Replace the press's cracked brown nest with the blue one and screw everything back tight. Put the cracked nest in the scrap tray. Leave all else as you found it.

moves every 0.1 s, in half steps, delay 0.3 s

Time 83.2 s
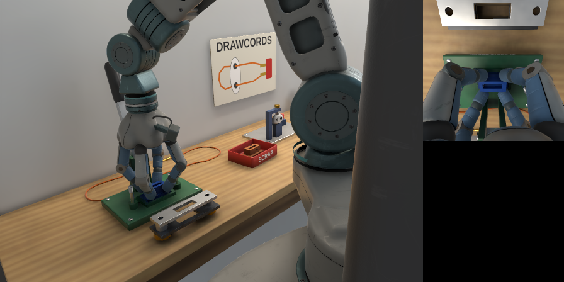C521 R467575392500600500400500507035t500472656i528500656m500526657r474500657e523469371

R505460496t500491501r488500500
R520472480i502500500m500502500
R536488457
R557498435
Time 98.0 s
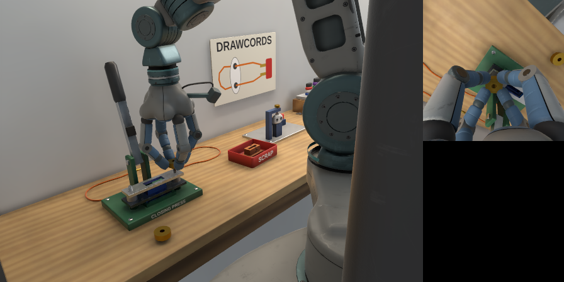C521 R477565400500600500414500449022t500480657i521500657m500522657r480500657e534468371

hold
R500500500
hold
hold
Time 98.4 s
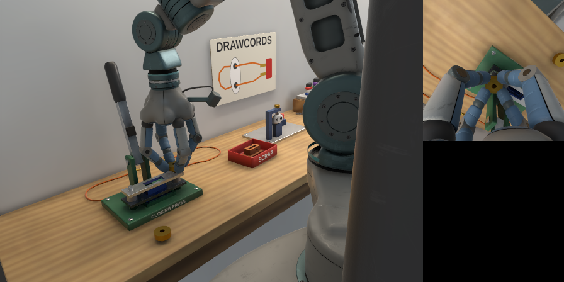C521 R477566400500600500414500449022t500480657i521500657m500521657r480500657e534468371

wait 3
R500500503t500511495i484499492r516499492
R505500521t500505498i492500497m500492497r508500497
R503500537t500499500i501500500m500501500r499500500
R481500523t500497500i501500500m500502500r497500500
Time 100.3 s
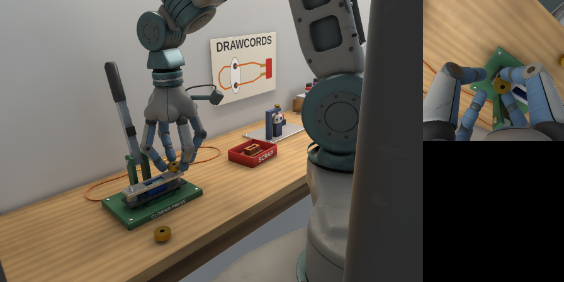C521 R476567404501600499414500448040t500472657i534500659m500530658r472500657e530469373

R556502494t500508498i499500500
R536502539
R507502559t500501500r509500498
R462500539t500499500m500499500r506500498
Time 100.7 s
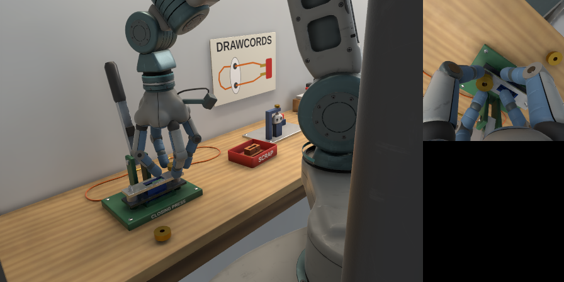C521 R477566396499600501414500448039t500470658i528500657m500528657r466500659e536467369

R443502508m500493498r502500499
R460500463m500495499
R490500443i492500497m500499499r499500500
R535500459i494500498
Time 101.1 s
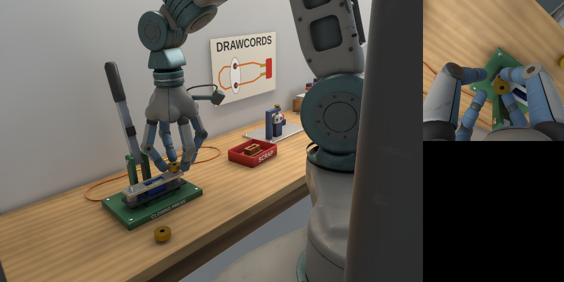C521 R476567404501600499414500448040t500472657i533500659m500531658r472500657e530468373

R558502485t500508498i498500499
R541502532
R517502559t500503499i496500499m500496499r511500497
R468500544t500499500i500500501m500500501r506500498
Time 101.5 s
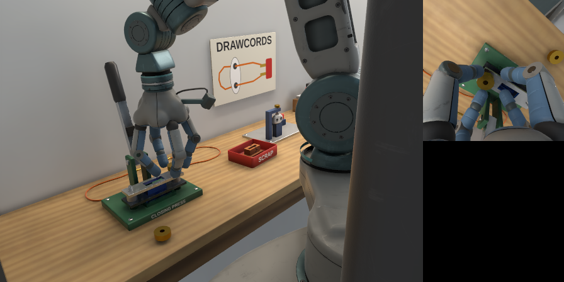C521 R477566396500600501414500448040t500470658i528500657m500528657r468500658e536467369

R444502516m500493499r501500500
R457502471m500495499
R480500443i493500498m500499500
R527500453i493500497
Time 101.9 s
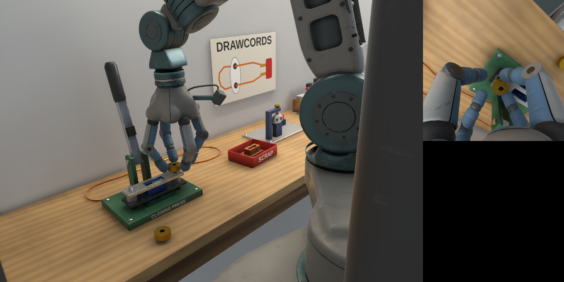C521 R477567404501600499414500449039t500472657i531500658m500530658r473500657e531468373

R555500478t500507499i498500499
R546500526t500507499
R524502555t500502500r507500498
R478502548r509500498
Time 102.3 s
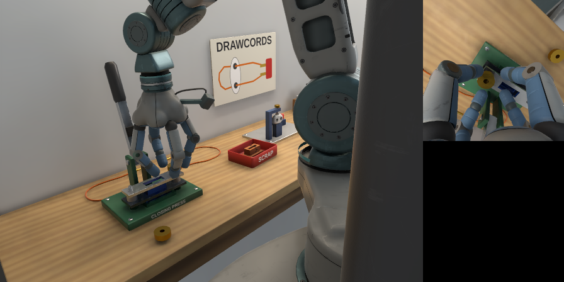C521 R476567396500600501414500448041t500469658i528500657m500528658r469500658e535467369

R445502524t500499500m500494498r503500499
R451502479m500492497
R474500447m500497499r499500500
R519500450i491500498m500499500
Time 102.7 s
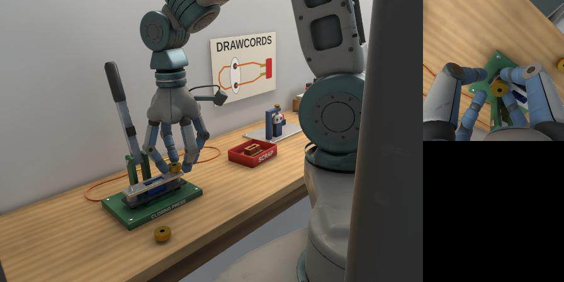C521 R477567404500600499414500448041t500472658i531500658m500532659r472500658e531468372

R552500469t500506498i497500499m500501500
R548500515t500507498
R533502553i501500500
R488502553t500501500i501500500r509500497e477512528
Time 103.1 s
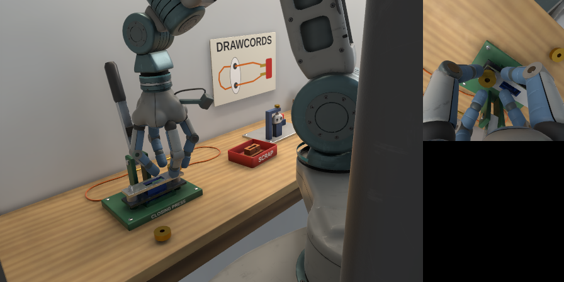C521 R476567396500600500414500449041t500468658i528500658m500528657r470500658e535467369

R450502531t500499500m500495499r504500499
R449502488m500492498r501500500
R465500450i495500499m500497499
R509500447i491500498m500499500
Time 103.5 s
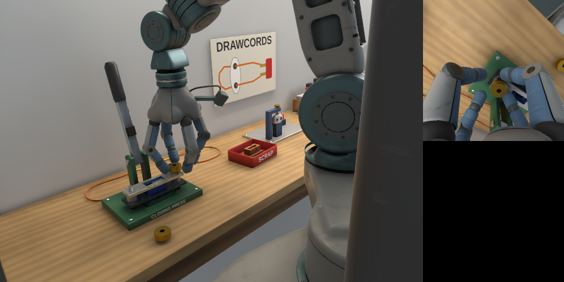C521 R478567404500600500414500448041t500472657i530500658m500533658r471500657e532469373

R549500464t500505499i496500499
R551500508t500508499i499500500
R538502547
R496502554t500501500r509500498
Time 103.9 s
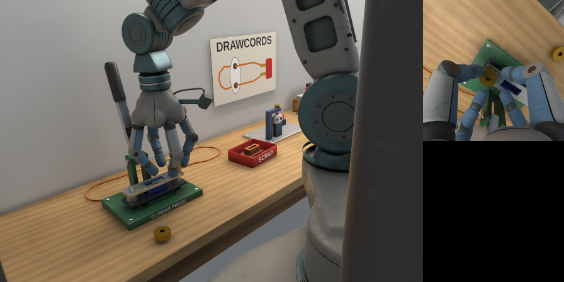C521 R476567397500600500414501449042t500467658i528500658m500528657r471500658e535467369

R455500539t500499500r504500499
R446502496m500491498
R458500455m500496499
R500500446i491500498m500499500
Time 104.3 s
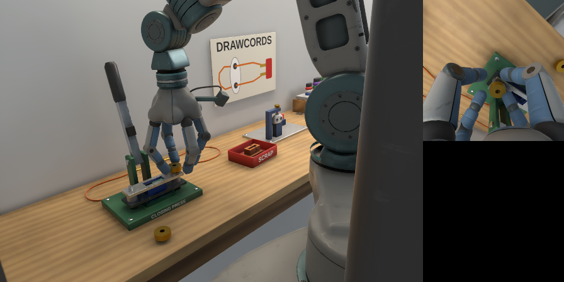C521 R478567403500600500414500448042t500473658i529500658m500534659r471500658e532468373

R543500457
R554502497t500509498i499500500
R542502541r502500499
R506502556t500501500r508500498
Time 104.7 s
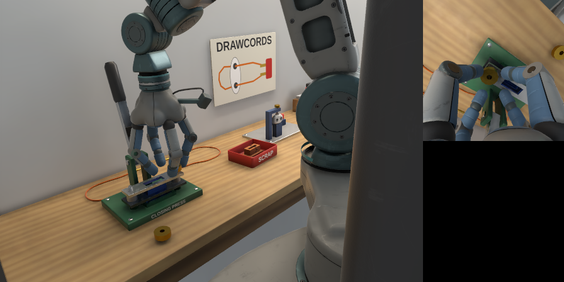C521 R475567397501600500414501449043t500466659i529500658m500528658r472500658e534467369

R461498543t500499500m500498499r505500498
R446502506m500492498r502500500
R455500463i498500499m500495498
R491500444i491500497m500499499
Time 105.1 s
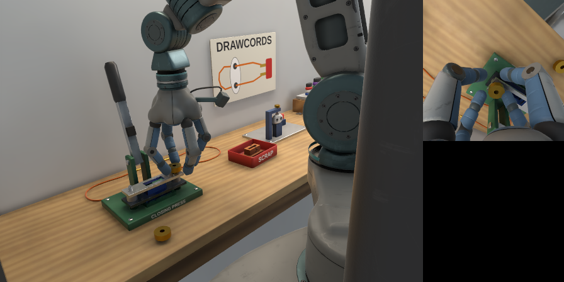C521 R479567403500600500414500448043t500473658i528500658m500534659r471500658e532468372

R536502454
R554502487t500508498i498500499
R546500528t500506498r501500499
R517502532t500501499r507500497
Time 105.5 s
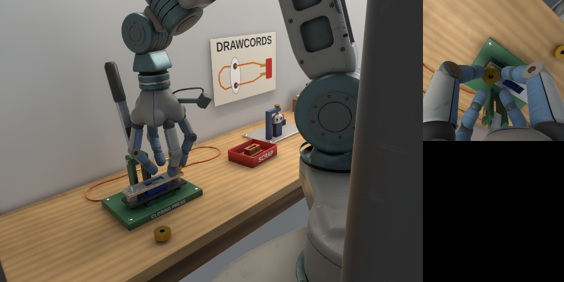C521 R475567398501600500414501449043t500466659i529500658m500528657r472500658e533467370

R477500511t500499500r508500497
R469502502m500496499r502500499
R484502501
Rm500499500
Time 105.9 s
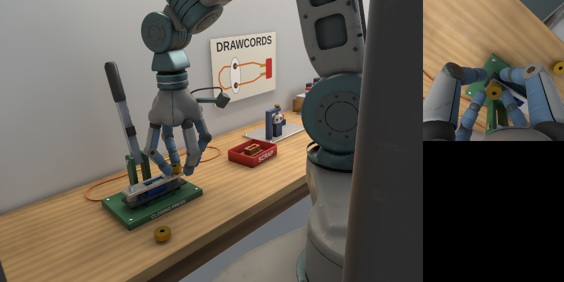C521 R480567400500600500414500448040t500473657i528500657m500532658r471500658e534467370

hold
hold
R500486500t500495500i506500500m500505500r494500500
R503472500
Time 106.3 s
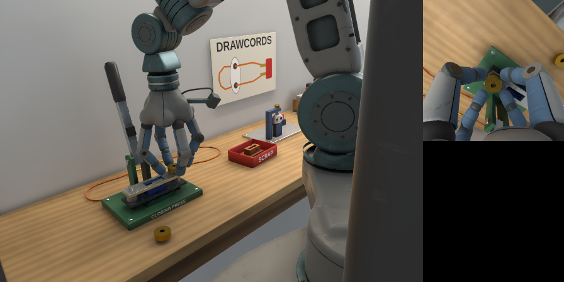C521 R477567400500600500414500449038t500472657i528500657m500529657r472500657e533467371

R506468495500498500500
R513474485500494500500
R527484456500486500500
R537494428500480500500
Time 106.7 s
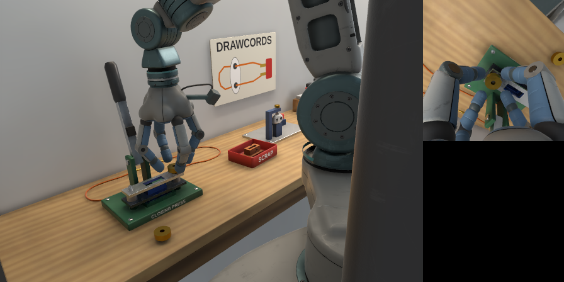C521 R477563400500600500414500449046t500467657i533500657m500532657r467500657e535467370

R524500402500474500500
R500502391498472499500
R474504390498472499500
R460512399498474499500
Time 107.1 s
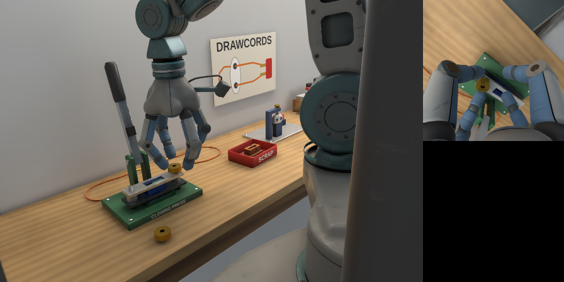C521 R483561389500600501420500440048t500467657i534500657m500533657r466500657e545465364

R461536425498478499500
R471558452498486499500
R484556478
R495538494499498502500
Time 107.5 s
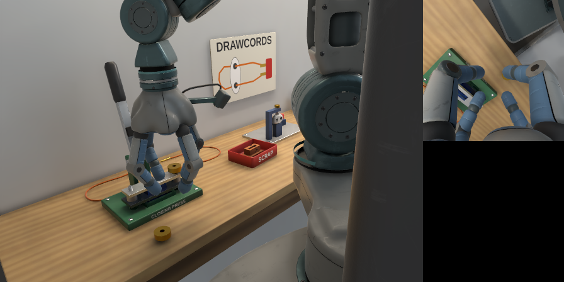C521 R477563368500600501434501425048t500467657i534500657m500534657r466500657e540465363

R500520500
R502510501
hold
R500500500
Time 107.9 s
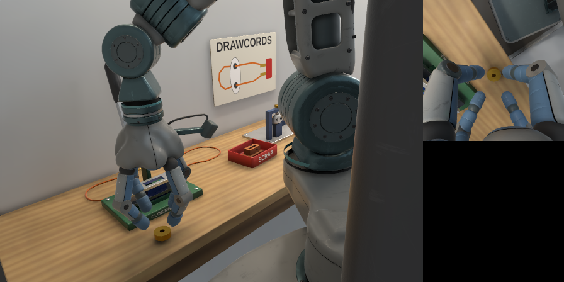C521 R474573363500600500437500422048t500467657i534500657m500534657r466500657e533466363

hold
hold
R500514500t500504500i496500500m500496500r504500500
R500530497
R500536497t500504500i496500500m500496500
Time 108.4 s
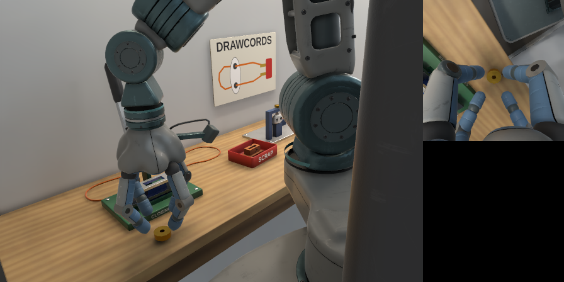C521 R474573363500600500437500422048t500467657i534500657m500534657r466500657e533466363

R501532498t500504500i496500500m500496500r504500500
R500520500t500504500i496500500m500496500r504500500
Rt500504500i496500500m500496500
Rt500505500i496500500m500496500r504500500
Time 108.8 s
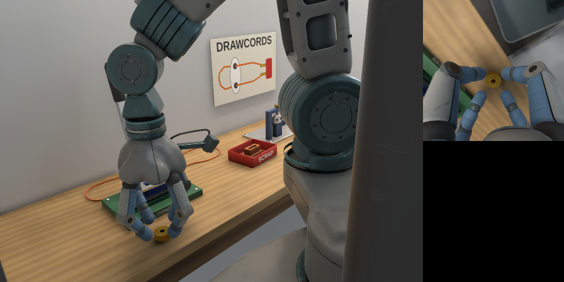C521 R474579363500600500437500422040t500471657i530500657m500530657r470500657e528466363

Rt500504500i496500500m500496500r504500500
Rt500505500i496500500m500496500
Rt500500501i496500500m500495500r504500500
Rt500499500i498500500m500501500r504500500
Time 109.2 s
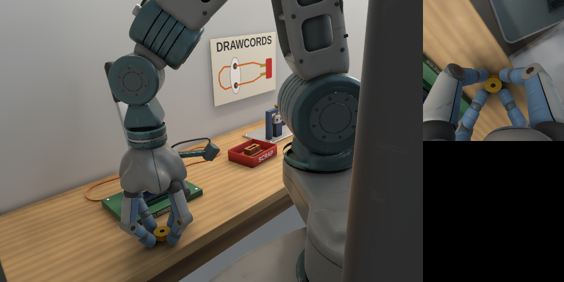C521 R474581363500600500437500422030t500476657i525500657m500525657r474500657e527467363

Rt500503499i497500499m500497499r502500500
Rt500509496i491500495m500490495r508500496
Rt500512494i484500492m500483492r515500492
Rt500513494i482500491m500481491r518500491
R500492500m500481491r517500492
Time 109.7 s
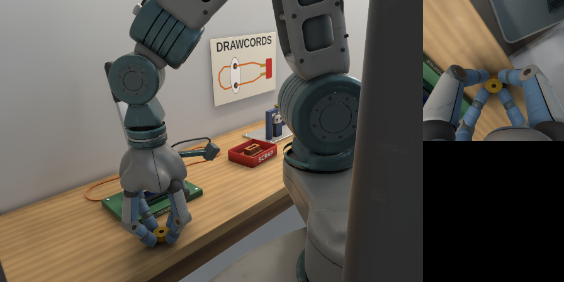C521 R474581363500600500437500422027t500478658i523500658m500524658r477500658e527467363

R500478500t500511495r516500492
R499450502
R498420503
R486416519
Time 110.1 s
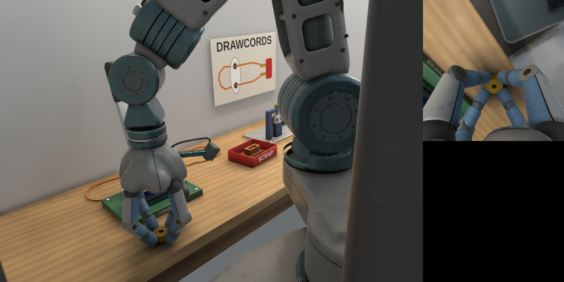C521 R474580363500600500437500422024t500480657i522500657m500523657r478500657e529466363

R463438545
R442468569
R429488584e433516521
R436500577
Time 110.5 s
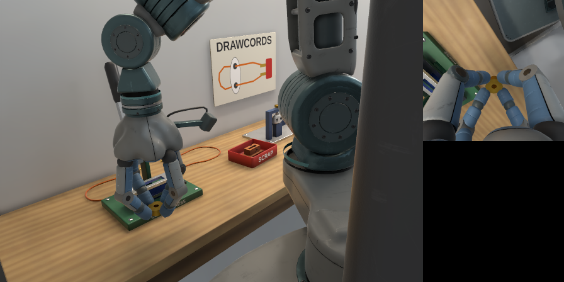C521 R472565366499600500437500422024t500480657i522500657m500523657r478500657e535465364

R458506554
R476506527
R491504509
R499502502
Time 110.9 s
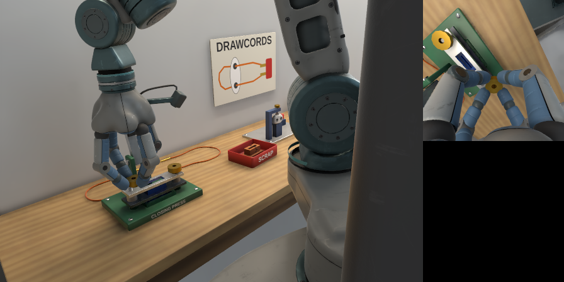C521 R459562381500600500437500422024t500480657i522500657m500523657r478500657e523468368

hold
hold
R500500500i483501492r516501492
Ri483501492m500480490r516501492
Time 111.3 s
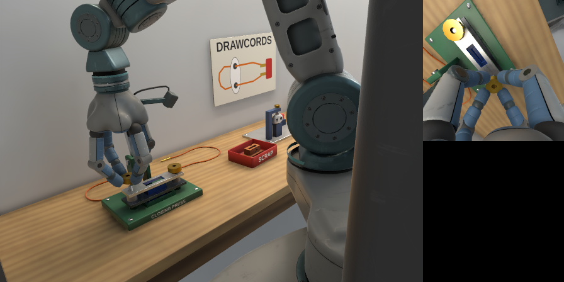C521 R457563383500600500437500422024t500480657i522500657m500523657r478500657e521469368

Ri483501492r516501492
R502502501i483502492r516502492
R503502502i483502492r516502492
R503506502i483502492r516502492
R500508500i483502492r516502492
R500510500i483502492r516502492
R501510498i483502492r516502492
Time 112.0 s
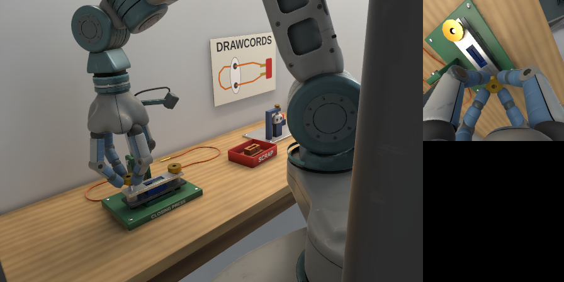C521 R458564384500600500437500422024t500480657i522500657m500523657r478500657e522469368

R501510498i483502492r516502492
R500510500i483502492r516502492
Ri484502492r516502492
Ri484502492m499481491r516502492
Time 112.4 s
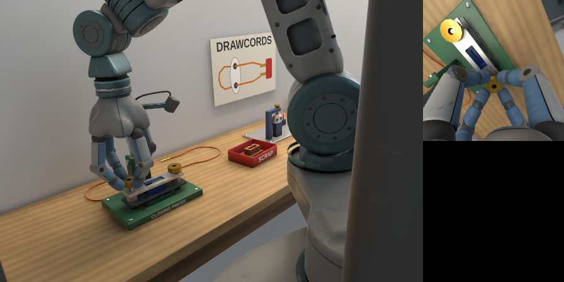C521 R458566383500600500437500422024t500480657i522500657m500523657r478500657e521469368

Ri484502492r516502492
R500500500i484502492r516502492
Ri484502492r516502492
Ri484502492r516502492
Ri483503492r516503492
Ri484503492r516503492
Ri484503492m499481490r516503492
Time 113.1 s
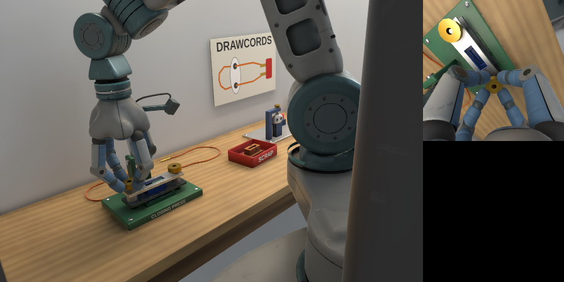C521 R457566383500600500437500422024t500480657i522500657m500523657r478500657e521469368

R500500503t500508497i487502494m499484493r513502494
R498500520t500503499i495501498m500494498r505501498
R491500536t500499500i501500500m500501500r499500500
R475500517t500496500i502500499m500502499r496500500
R464502479t500493501i500500498m500502499r492500501
R485502449t500495500m500502499r495500500
R520500448i492500497m500501500
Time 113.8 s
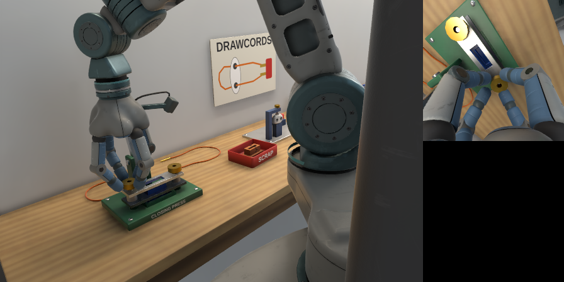C521 R456566386500600500437500422029t500479657i532500659m500527658r479500656e518470370

R554500480i494500498r499500500
R551500518t500508498i498500500
R519502549t500506498
R483502554t500501500r510500498
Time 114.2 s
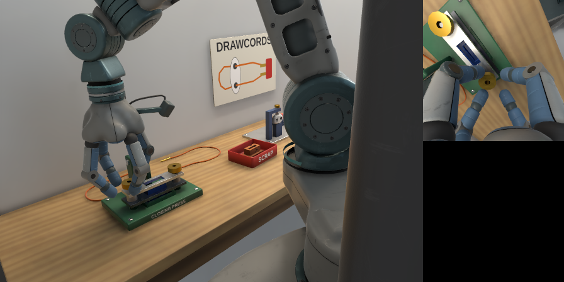C521 R458566379499600501437500422038t500471658i527500657m500528657r469500658e522468367

R450500521r508500498
R443502483m500492498r502500500
R475498450t500499500i497500499m500494498
R514502443i490500497m500498499r499500500
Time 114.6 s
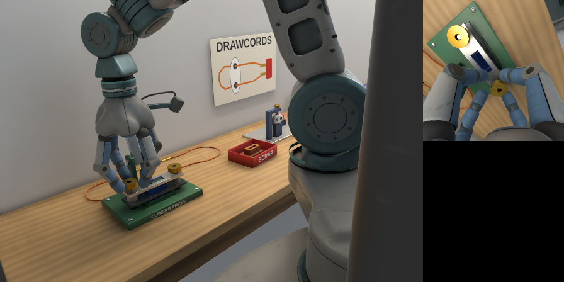C521 R457567387501600500437500422038t500475657i529500658m500532659r474500657e519470370

R550502475i492500497
R557500509t500510497i498500499m500501500
R526500546t500507498
R492502559t500502499r510500497
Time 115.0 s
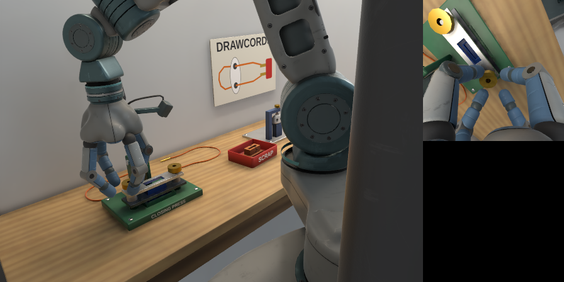C521 R458567379499600501437500422038t500469658i526500657m500527657r471500657e521468367

R454500526t500499500r509500497
R441502489m500492498r503500499
R470500456t500499501i499500500m500493498r500500501
R503500441i491500498m500498500r499500501
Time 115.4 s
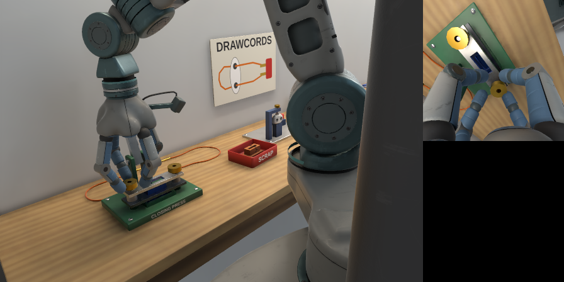C521 R457567387500600500437500422039t500475656i527500657m500533658r474500656e519469369

R543502467i491500498
R560502499t500509497i497500499
R531500540t500508497
R500502562t500503499i501500500r509500497
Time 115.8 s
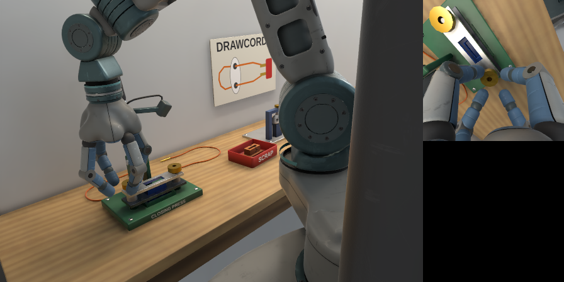C521 R457567380500600501437500422040t500468659i527500657m500527657r473500657e520468367

R463502535t500499500r510500496
R442502498m500493498r503500499
R465502460m500492497
R496500440i492500498m500497499
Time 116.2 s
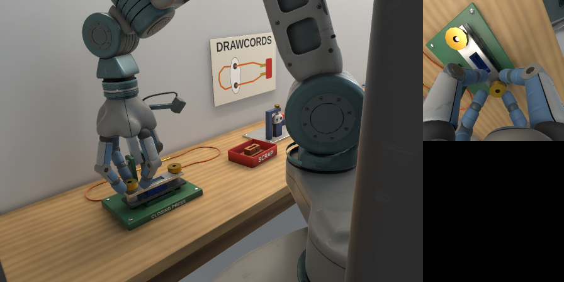C521 R457567387500600500437500422039t500475656i526500657m500533659r474500657e520469369

R539500464i491500497m500500499r499500500
R560502492t500508498i496500499m500501500
R537500534t500509498i499500500
R508502560t500504500r508500498
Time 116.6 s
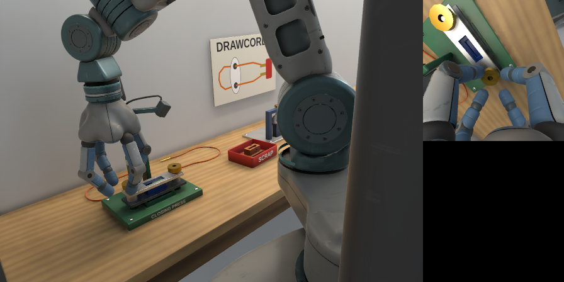C521 R457567380500600501437500422040t500467658i527500657m500527657r474500657e520468367

R468502541t500501500i501500500r511500497
R441502507t500499500m500494499r504500499
R459502468m500491498r501500500
R488498442t500499500m500497499r499500500
